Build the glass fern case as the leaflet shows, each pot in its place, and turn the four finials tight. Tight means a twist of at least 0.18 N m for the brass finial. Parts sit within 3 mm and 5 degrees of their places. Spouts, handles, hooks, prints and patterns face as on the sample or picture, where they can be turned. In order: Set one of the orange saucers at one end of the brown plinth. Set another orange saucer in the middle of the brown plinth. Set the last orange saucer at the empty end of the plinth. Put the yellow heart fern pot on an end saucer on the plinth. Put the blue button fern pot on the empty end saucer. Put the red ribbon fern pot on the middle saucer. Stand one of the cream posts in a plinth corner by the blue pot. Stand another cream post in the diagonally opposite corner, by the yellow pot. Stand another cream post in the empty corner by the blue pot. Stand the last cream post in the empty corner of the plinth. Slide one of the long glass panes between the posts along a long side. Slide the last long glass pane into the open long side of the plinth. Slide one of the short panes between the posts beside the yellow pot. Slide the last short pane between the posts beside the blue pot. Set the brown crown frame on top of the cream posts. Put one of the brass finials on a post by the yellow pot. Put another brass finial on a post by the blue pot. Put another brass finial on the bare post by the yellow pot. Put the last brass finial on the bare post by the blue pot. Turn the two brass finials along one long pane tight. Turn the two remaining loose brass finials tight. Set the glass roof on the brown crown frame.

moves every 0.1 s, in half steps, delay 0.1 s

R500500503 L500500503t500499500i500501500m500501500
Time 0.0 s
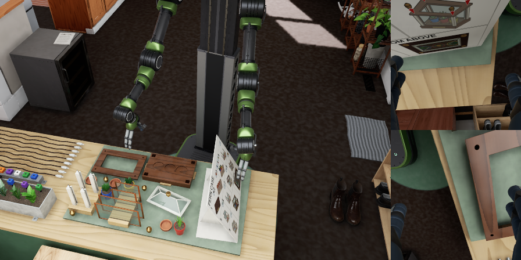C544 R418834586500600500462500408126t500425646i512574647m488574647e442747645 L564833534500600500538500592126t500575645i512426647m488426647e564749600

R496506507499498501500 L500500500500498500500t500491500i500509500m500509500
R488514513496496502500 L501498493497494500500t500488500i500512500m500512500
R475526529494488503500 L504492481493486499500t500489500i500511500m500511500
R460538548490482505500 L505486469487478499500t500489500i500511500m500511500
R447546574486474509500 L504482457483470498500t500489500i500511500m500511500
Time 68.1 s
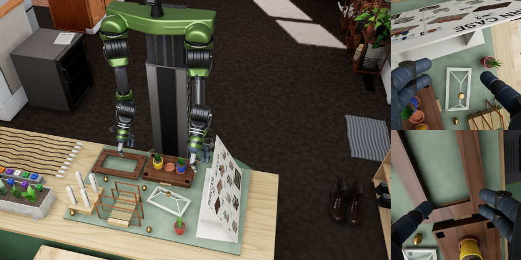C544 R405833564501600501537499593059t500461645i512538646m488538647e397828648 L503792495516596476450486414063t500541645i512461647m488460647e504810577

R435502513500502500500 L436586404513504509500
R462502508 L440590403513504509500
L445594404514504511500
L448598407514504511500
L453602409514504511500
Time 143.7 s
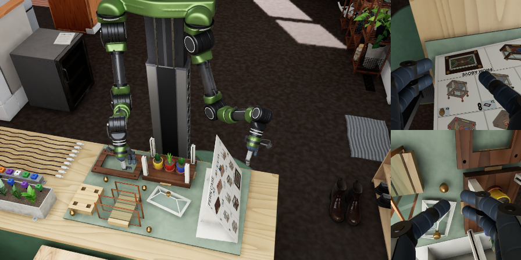C544 R422821525523597509518487597014t500484645i512514647m488515647e401798617 L569811529500600500457500410059t500539645i512462647m488462647e528798604

B517526500
B520532499
B518528499
B510516500
hold
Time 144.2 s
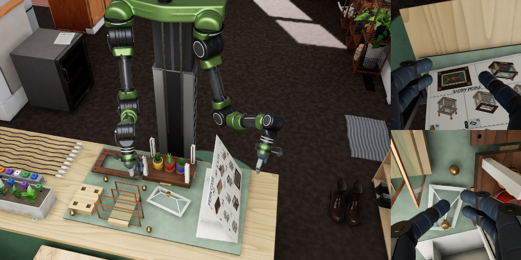C544 R435821512522597510518486597014t500484645i512514647m488515647e413798606 L582813516499600501456500410059t500539645i512462647m488462647e540798593

hold
hold
hold
hold
hold
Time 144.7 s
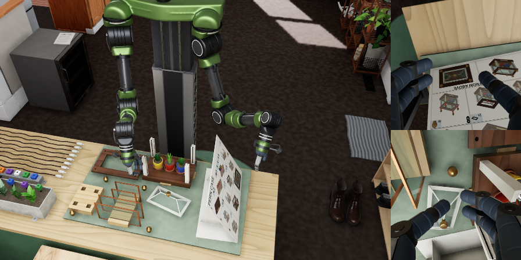C544 R432820516523597509518487597014t500484645i512514647m488515647e412798607 L578810520500600499456500410059t500539645i512462647m488462647e539798594

hold
hold
hold
hold
hold
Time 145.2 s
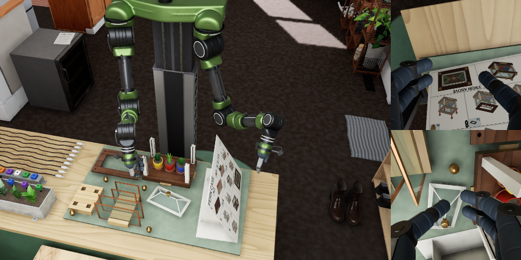C544 R433820515523597509518487597014t500484645i512514647m488515647e412798607 L579810519500600500456500410059t500539645i512462647m488462647e539798593

hold
hold
R496502493
R490500482
R480500460
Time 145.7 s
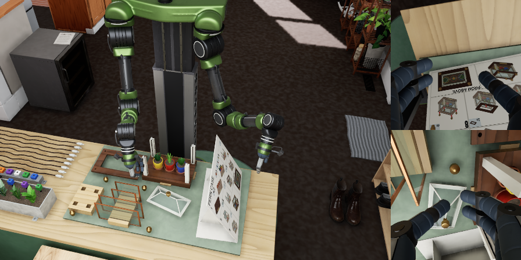C544 R433821514523597509518487597014t500484645i512514647m488515647e412798606 L580811518500600500456500410059t500539645i512462647m488462647e540798593

R471500437
R461502416497502500500
R452500402
R446500394
R443500391
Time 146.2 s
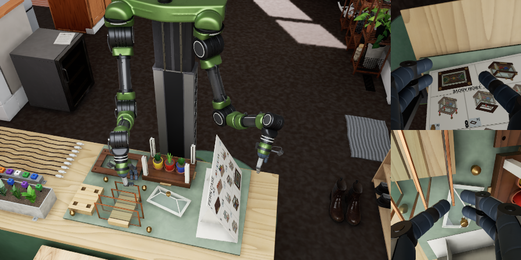C544 R426821499523597509519487597014t500484645i512514647m488515647e411792596 L580811518500600500456500410059t500539645i512462647m488462647e539798593

R443502391
R444506393
R450510401500500500500
R455514414
R467516436
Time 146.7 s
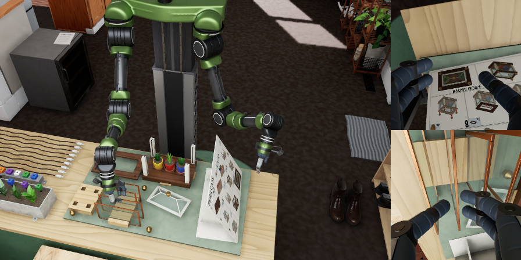C544 R415822475523597509518486597014t500484645i512514647m488515647e406774574 L580811518500600500456500410059t500539645i512462647m488462647e539798593

R475514457
R485510478
hold
hold
hold
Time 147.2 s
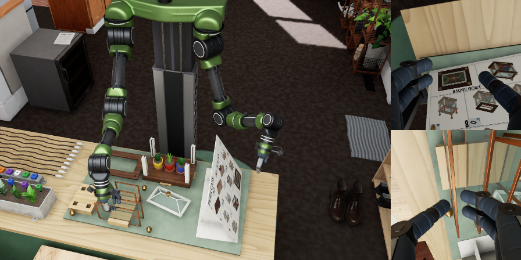C544 R412824470523597509519487597014t500484645i512514647m488515647e405767569 L580811519500600500456500410059t500539645i512462647m488462647e539798593

hold
R500508503
R499514504
R497524506
R496530504
R496534504
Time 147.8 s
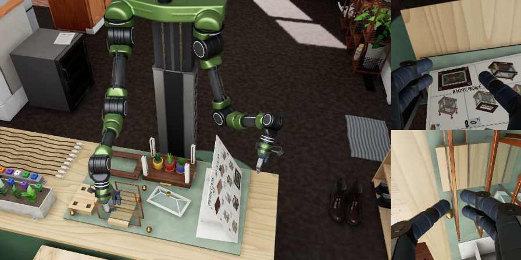C544 R412826470523597509519487597014t500484645i512514647m488515647e405767569 L580811518500600500456500410059t500539645i512462647m488462647e539798593

R497532503
R497528503
R497518503
R497510503
hold
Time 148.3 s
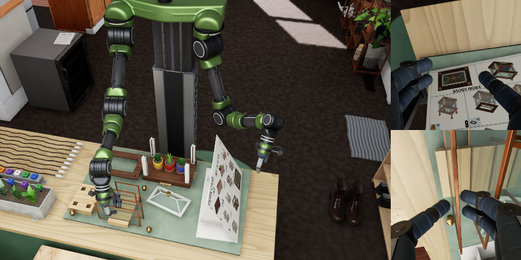C544 R411832470523597509519487597014t500484645i512514647m488515647e405766569 L580811518500600500456500410059t500539645i512462647m488462647e540798593

hold
R500502503t500504500i500495500m500495500
Rt500505500i500494500m500494500
Rt500505500i500494500m500494500
Rt500505500i500494500m500494500
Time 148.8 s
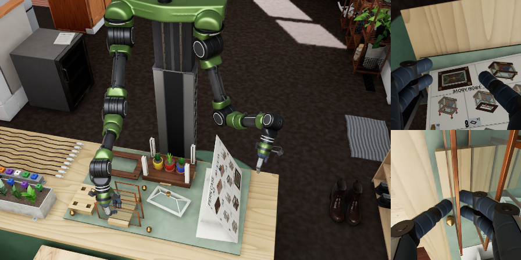C544 R411832470523597509519487597004t500488645i512509647m488510647e405766569 L580811518500600500456500410059t500539645i512462647m488462647e539798593

Rt500505500i500495500m500494500
Rt500504498i500496498m500496498
Rt500514493i500488494m500489494
Rt500523485i500481489m500482489
Rt500526484i500479488m500479489
R497492503i500479488
